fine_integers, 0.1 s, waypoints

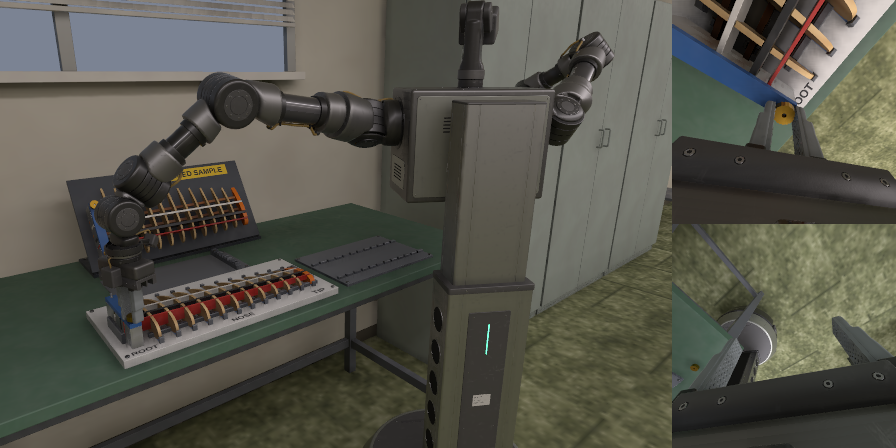R 492 -386 1029, 0 0 -100, 13 -99 0, 110. L -217 791 910, -1 0 -100, -60 -80 0, 22. Base. Camera -1174 512 1383, 95 -14 -29, -14 -99 0
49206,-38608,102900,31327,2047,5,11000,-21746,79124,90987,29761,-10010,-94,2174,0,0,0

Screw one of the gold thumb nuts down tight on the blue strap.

49168,-38614,102901,31349,2056,63,11000,-21731,79285,91022,29842,-9787,-103,3174,-3,4,-1
